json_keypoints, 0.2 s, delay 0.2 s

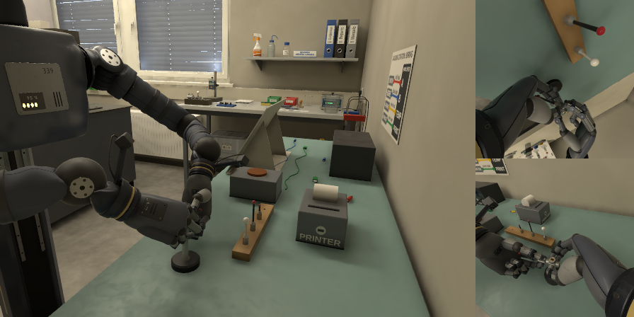R 531 -14 932, -15 60 -78, 97 24 0, 19, tips 15 29 124, 23 63 125, 6 63 125, -10 43 56, -22 42 50. L 525 22 929, 25 -97 0, -7 -2 100, 5, tips 16 -37 123, 23 -57 125, 6 -56 124, -10 -40 63, -20 -39 56. Camera 853 -439 1244, -41 86 -29, 90 44 2
{"right": {"points": [548.9, -86.7, 1026.4, 512.2, -19.1, 932.2, 549.9, -9.7, 932.3], "thumb": [15.4, 29.1, 123.9], "index": [23.4, 63.0, 124.8], "middle": [5.9, 62.8, 124.6], "ring": [-9.7, 43.1, 55.6], "little": [-22.0, 41.9, 50.5]}, "left": {"points": [495.0, 138.2, 929.4, 523.8, 21.7, 941.6, 525.5, 22.2, 917.1], "thumb": [15.9, -36.8, 123.3], "index": [23.5, -56.6, 125.4], "middle": [6.4, -56.1, 124.1], "ring": [-9.5, -40.4, 62.7], "little": [-20.5, -39.1, 56.3]}}

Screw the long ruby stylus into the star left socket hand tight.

{"right": {"points": [549.3, -86.7, 1025.7, 519.5, -17.4, 931.6, 543.1, -11.5, 931.6], "thumb": [15.9, 43.2, 120.1], "index": [23.4, 58.0, 123.8], "middle": [6.3, 57.0, 122.0], "ring": [-9.8, 43.3, 55.5], "little": [-21.4, 41.1, 50.9]}, "left": {"points": [494.3, 138.2, 929.7, 516.6, 20.0, 936.2, 531.9, 23.9, 923.9], "thumb": [16.3, -47.6, 119.6], "index": [22.0, -49.9, 123.3], "middle": [6.2, -51.2, 121.8], "ring": [-9.5, -40.4, 58.5], "little": [-20.5, -39.3, 53.2]}}
